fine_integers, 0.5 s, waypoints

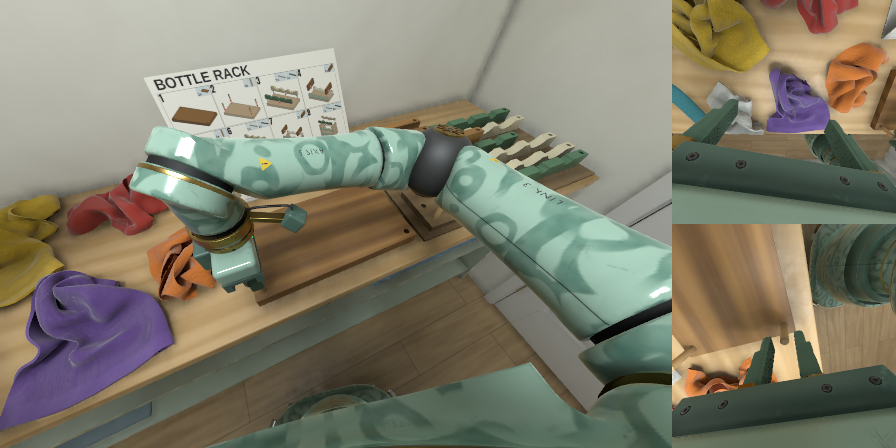R 365 87 96, -1 2 -100, -98 -20 1, 26. L 449 458 269, 0 0 -100, 0 -100 0, 110. Base. Camera 183 -14 444, 59 -12 -80, -20 -98 0
36481,8741,9596,-24308,19806,273,2647,44946,45807,26935,31416,11,-22,11000,0,0,0

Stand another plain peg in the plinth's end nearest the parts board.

39676,-587,11950,-24351,19863,73,2647,45003,45709,26897,31420,11,-13,11000,-12,67,-8
